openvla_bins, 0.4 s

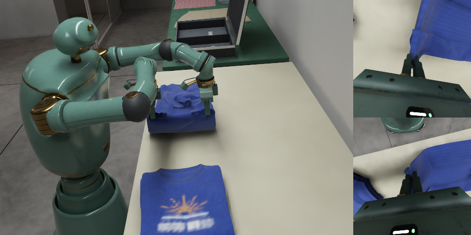R -96 -11 1470, 10 84 54, 1 -54 84, 6. L 123 -26 1452, 11 83 55, 1 -55 83, 7. Base. Camera 864, -9 -86 -50

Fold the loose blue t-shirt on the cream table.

128 103 139 120 128 128 12 128 104 140 120 129 128 13 128 128 128
